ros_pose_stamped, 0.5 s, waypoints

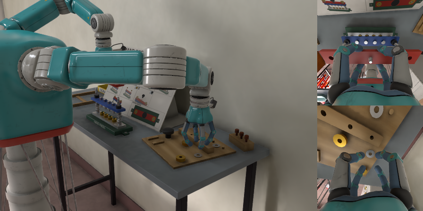R 428 -434 57, 1 0 -100, -52 -85 0, 37, tips 0 -25 123, 25 0 123, 0 25 123, -25 0 123. L 350 8 195, 0 1 -100, 70 -71 0, 48, tips 0 30 122, 31 0 122, 0 -31 122, -31 0 122. Base. Camera -266 -1102 506, 59 74 -32, 78 -62 -1
right_pose: {position: {x: 0.4277, y: -0.4336, z: 0.0570}, orientation: {x: -0.963, y: 0.270, z: -0.003, w: 0.001}}
right_gripper: {position: 0.0372}
right_thumb: {thumb_x: 0.0000, thumb_y: -0.0255, thumb_z: 0.1233}
right_index: {index_x: 0.0251, index_y: 0.0000, index_z: 0.1234}
right_middle: {middle_x: 0.0000, middle_y: 0.0251, middle_z: 0.1231}
right_ring: {ring_x: -0.0248, ring_y: 0.0000, ring_z: 0.1230}
left_pose: {position: {x: 0.3505, y: 0.0083, z: 0.1949}, orientation: {x: -0.926, y: -0.379, z: -0.002, w: 0.003}}
left_gripper: {position: 0.0478}
left_thumb: {thumb_x: 0.0000, thumb_y: 0.0305, thumb_z: 0.1224}
left_index: {index_x: 0.0309, index_y: 0.0000, index_z: 0.1223}
left_middle: {middle_x: 0.0000, middle_y: -0.0307, middle_z: 0.1222}
left_ring: {ring_x: -0.0309, ring_y: 0.0000, ring_z: 0.1223}
base: {forward: 0.0000, left: 0.0000, turn_left: 0.000}

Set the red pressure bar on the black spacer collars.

right_pose: {position: {x: 0.4278, y: -0.4334, z: 0.0569}, orientation: {x: -0.963, y: 0.270, z: -0.003, w: 0.001}}
right_thumb: {thumb_x: 0.0000, thumb_y: -0.0250, thumb_z: 0.1234}
right_index: {index_x: 0.0254, index_y: 0.0000, index_z: 0.1235}
right_middle: {middle_x: 0.0000, middle_y: 0.0249, middle_z: 0.1232}
right_ring: {ring_x: -0.0247, ring_y: 0.0000, ring_z: 0.1232}
left_pose: {position: {x: 0.3509, y: 0.0087, z: 0.1510}, orientation: {x: -0.926, y: -0.379, z: 0.001, w: -0.002}}
left_gripper: {position: 0.0331}
left_thumb: {thumb_x: 0.0000, thumb_y: 0.0079, thumb_z: 0.1124}
left_index: {index_x: 0.0003, index_y: 0.0000, index_z: 0.1074}
left_middle: {middle_x: 0.0000, middle_y: 0.0003, middle_z: 0.1072}
left_ring: {ring_x: 0.0009, ring_y: 0.0000, ring_z: 0.1064}
base: {forward: 0.0001, left: 0.0000, turn_left: 0.000}
